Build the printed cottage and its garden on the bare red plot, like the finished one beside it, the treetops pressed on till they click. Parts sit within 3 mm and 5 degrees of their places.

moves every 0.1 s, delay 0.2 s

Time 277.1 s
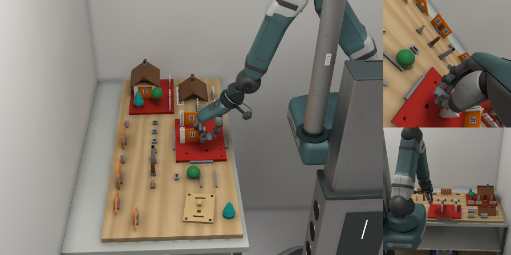C536 R513748588499599515400500496012t515533625i524559626m507561625e578615580

B553500502
B543500501
B531500501
B517500500
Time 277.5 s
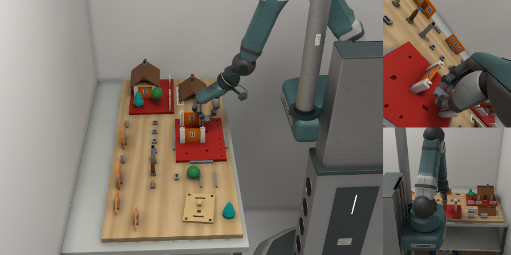C536 R512748613499599514400500495012t515533625i524559626m507561625e577615605

hold
hold
hold
hold
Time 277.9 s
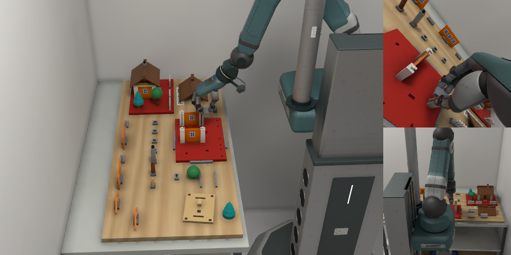C536 R512748621499599514400500495012t515533625i524559626m507561625e576615614

hold
hold
hold
R501522494497503502500
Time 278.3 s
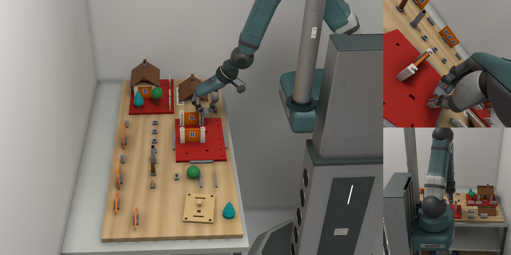C536 R512748621499599514400500495012t515533625i524559626m507561625e576615613

R503542489494506503500
R503546490494506503500
R501534494496504502500
R502518497
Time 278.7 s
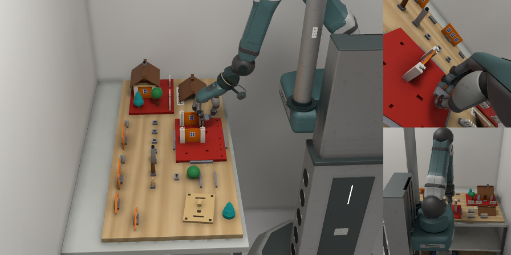C536 R512756619498599511400498499012t515533625i524559626m507561625e569620614

hold
hold
hold
R500500500500500501500
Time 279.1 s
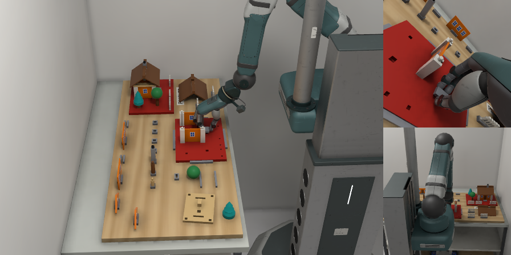C536 R512765617496600507400496503012t515533625i524559626m507561625e562628614

R500501500
R500503500500500501500
R500503500
R500503500
R500503500
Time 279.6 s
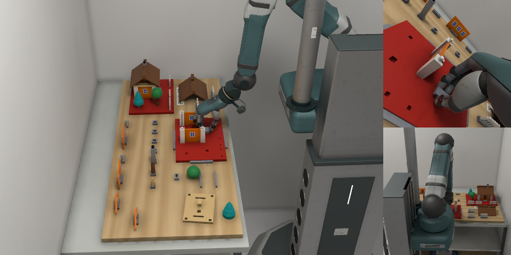C536 R512766617495600507400495503012t515533625i524559626m507561625e561628614

hold
hold
Rt502505499i499496499
Rt501502500i500499500m500499500
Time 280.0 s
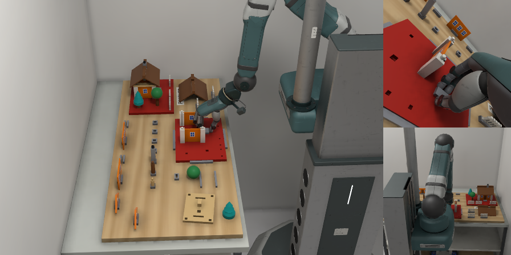C536 R512767617495600507400495503012t515533625i524559626m507561625e560629614

Rt500499500i500501500m500501500
Rt500497500i500503500m500503500
Rt500494500i500505500m500505500
Rt500491500i499509499m500508500
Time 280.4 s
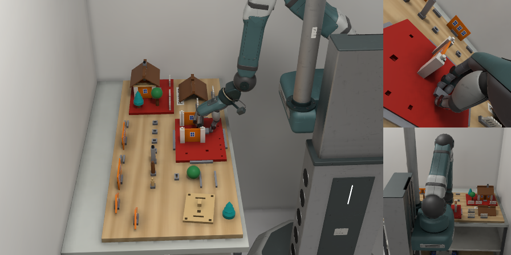C536 R512767617495600507400495503014t514532625i525560627m507562626e560629614

Rt501491500i499506499m500503500
Rt501493499
Ri500500499
Ri500499500
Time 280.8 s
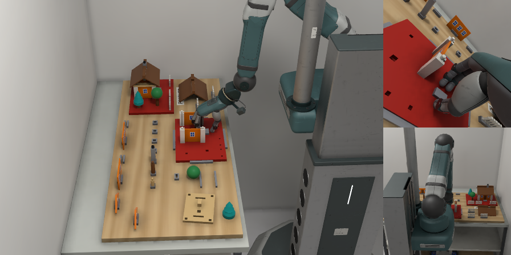C536 R512767617495600507400495503027t515526625i524568626m507568626e560629614

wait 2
Rt501500501
hold
Rt501501501
hold
Rt500502501
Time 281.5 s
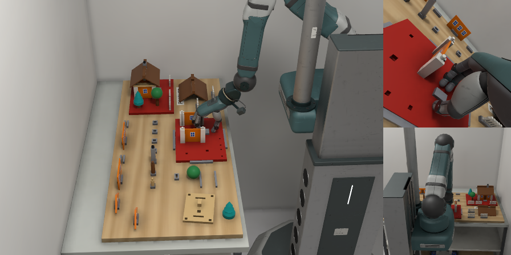C536 R512767617495600507400495503028t515524624i523567626m507567625e560629614

R500499500t500505500i500495500m500495500
R500489500t500506500
R498475499t500504499i500498499m500498499
R489460496500499500500t500506499i500498499m500498499
R476455493499498500500t500500499i501500500m499500500
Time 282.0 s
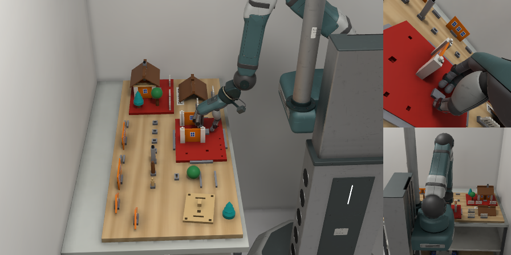C536 R512764617495600507400495503019t515529625i524563626m507563626e561628614

R457468489499498499500t500503499i500498500m500498500
R443486485498497499500
R435498482498497499500
R435500481498498499500
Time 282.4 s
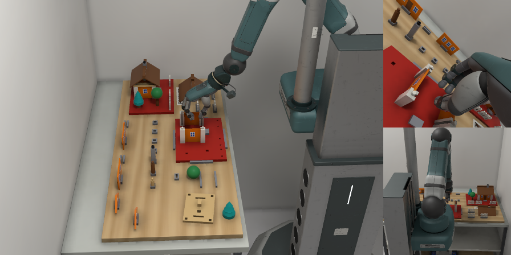C536 R500750614496600506400496501015t515532624i524562625m506562625e571619611

R436500482498498499500
R436500482498498499500
R435501481
R435500481498499499500
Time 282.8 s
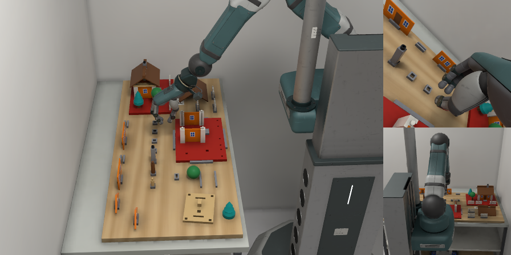C536 R474749607498600504400498498013t516533623i524561625m507561625e561628608

R435500482
R439500483498499500500
R461501489
R485501495
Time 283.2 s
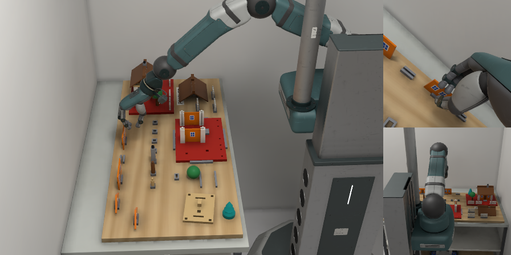C536 R447749599500600501400500496013t516533623i524561625m507561625e549643605

R499500500500500501500
R501500500
hold
hold
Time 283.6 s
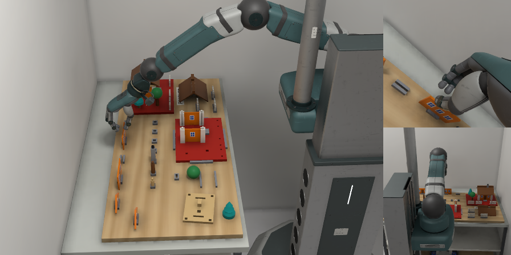C536 R441749597500600501400500496013t516533623i524561625m507561625e545652604

hold
B496500500
B485500499
B470500498
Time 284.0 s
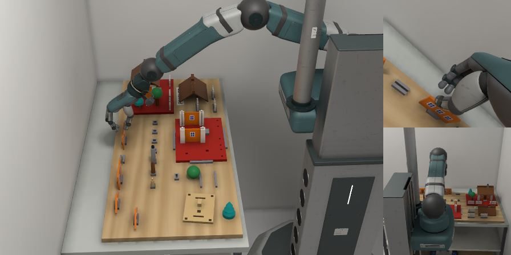C536 R441749597500600501400500496013t516533623i524561625m507561625e545652604

B455500497
B444500496
R500500500 B439500496
B441500496
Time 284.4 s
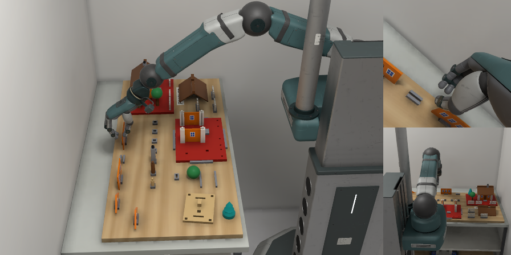C536 R441749585500600501400500496013t516533623i524561625m507561625e546652594

B448500496
B459500496
B474500497
hold
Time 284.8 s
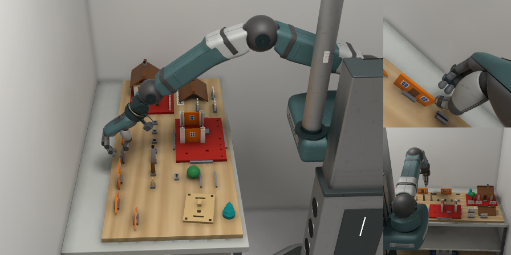C536 R442750564500600501400500497013t516533623i524561625m507561625e547652571

hold
hold
hold
hold
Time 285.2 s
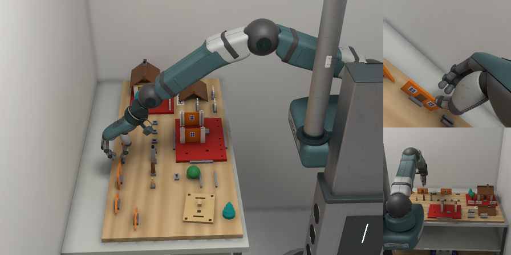C536 R442750561500600501400500498013t516533623i524561625m507561625e547652565

hold
hold
R500503494500499500500
R500507488500498500500
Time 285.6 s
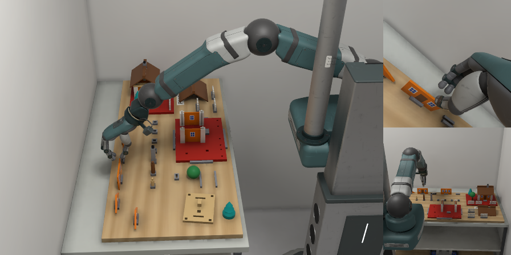C536 R442750560500600501400500498013t516533623i524561625m507561625e547652565

R500518490
R500527496
R500526500
R500517500
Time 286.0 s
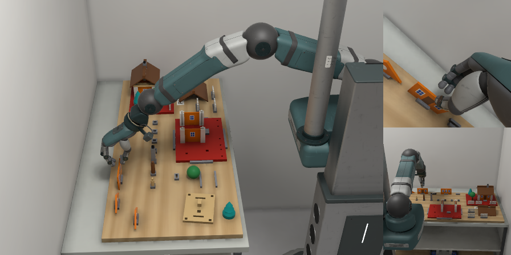C536 R442754557500600501400500496013t516533623i524561625m507561625e546654564

R501507500
hold
R500500500
hold
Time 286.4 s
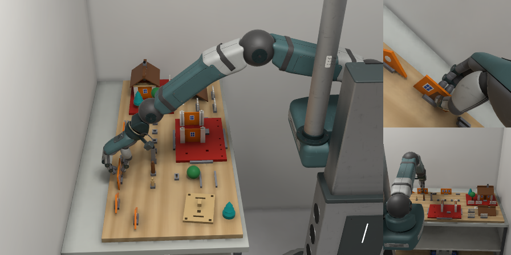C536 R442761557500600501400500496013t516533623i524561625m507561625e544659564

Rt500501501i500497500m500496500
Ri500496500
Rt500502501m500496501
Rt500504500i500496500m500496500
Rt500504500i500496500m500495500
Rt499505500i500496500m500495500
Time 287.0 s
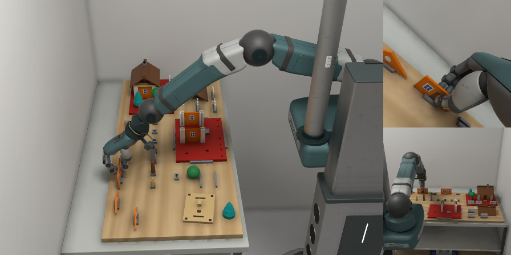C536 R442761557500600501400500496008t516534624i524558625m507557625e544659564

Ri500496500m500496500
Rt500501499i500499500m500499499
Rt501505498m499498498
Rt501506498i499499499
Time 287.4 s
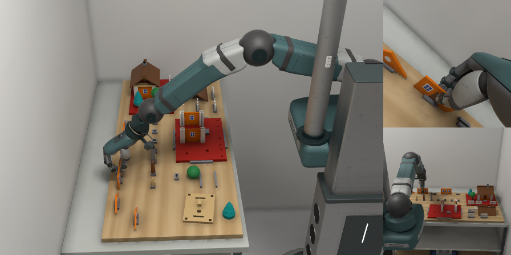C536 R442761557500600501400500496001t515537625i524554625m507553626e544659564

R500498500i499498499m500497499
R500489500
R501476500m500496499
R507458500
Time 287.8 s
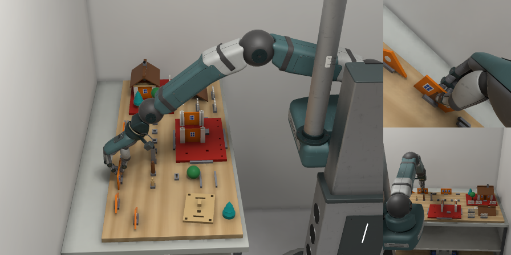C536 R442761557500600501400500496001t516538624i523554625m506554625e544659564

R517448501
R534455502
R550472504
R561488505
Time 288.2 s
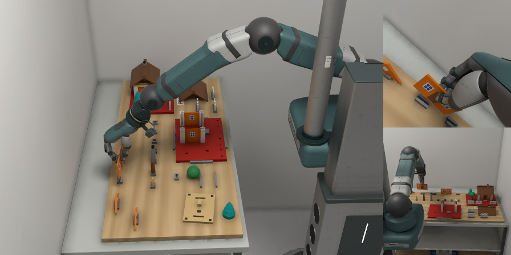C536 R445746557500600501400500496001t516538624i523554625m507553626e549648564

R565496505501500499500
R566499505
R565500505
R565501504
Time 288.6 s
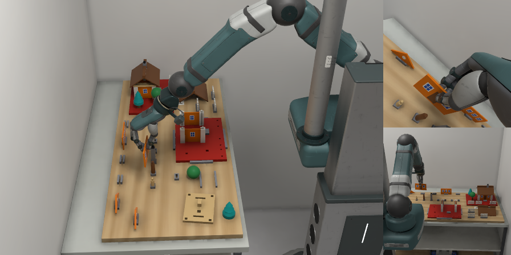C536 R467739559499600501400499496001t516538624i523554625m507553626e563628565

R565501504
R565500505501500499500
R562500505
R541501503
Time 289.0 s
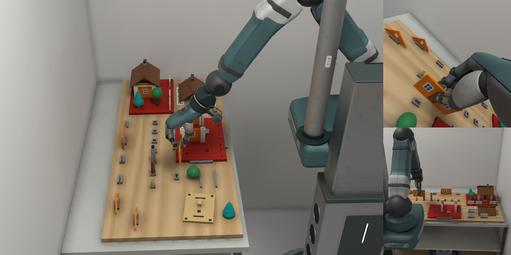C536 R494739560499600502400499496001t516538624i523554625m507553626e576616565

R516501501
hold
hold
hold
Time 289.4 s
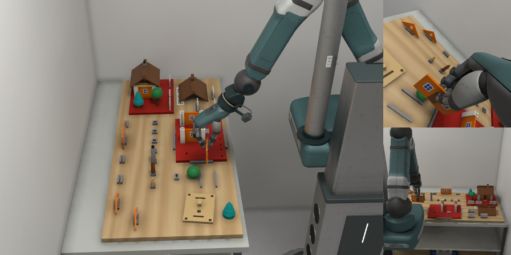C536 R511739562499600502400500496001t516538624i523554625m507552626e585611566

hold
R500498485500496502500
R501496472501492504500
R502497476501493504500
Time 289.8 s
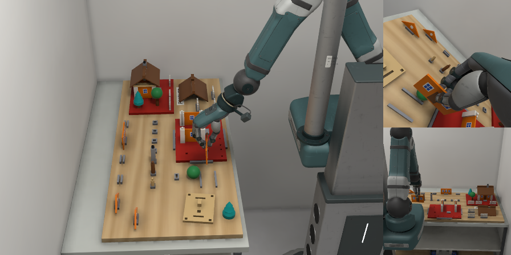C536 R511739562500600502400500496001t516538624i523554625m507552626e585611566

R502499489t499505498
hold
hold
R500499499500500500500 B501500500
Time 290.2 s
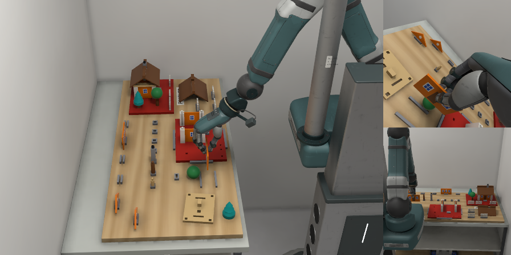C536 R511738554496600503401496488001t516538624i523554625m507552626e586610563

B507500500
B518500500
B532500501
B544500502
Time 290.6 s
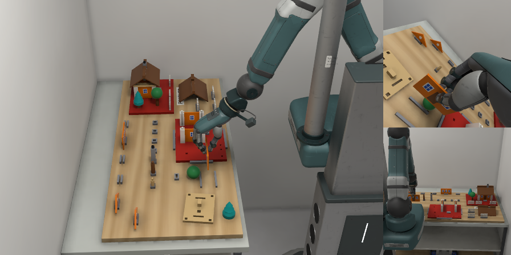C536 R511738554496600503401496488001t515538624i523554625m507552626e586610564

B555500503
B562500503
B567500503
B567500502
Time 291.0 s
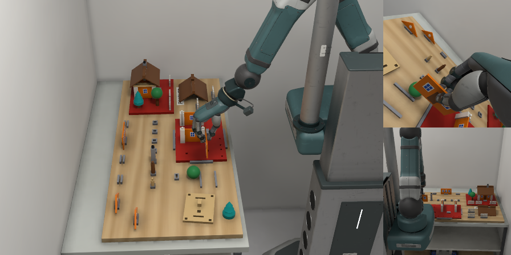C536 R510738571496600503401496488001t515538624i523554625m507552626e585610580

B565500502
B560500502
B553500502
B543500502
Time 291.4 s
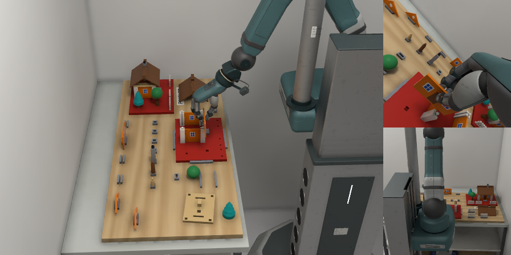C536 R509738597496600503401496487001t515538624i523554625m507552626e584610607

B531500501
B517500501
hold
hold
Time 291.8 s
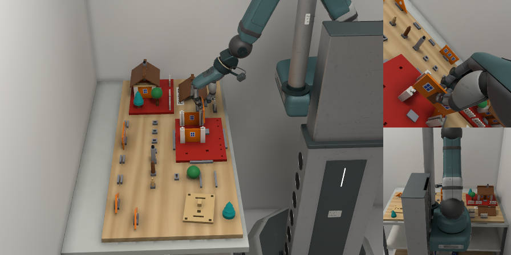C536 R509738614496600503401496487001t515538624i523554625m507552626e583610625

hold
hold
hold
hold
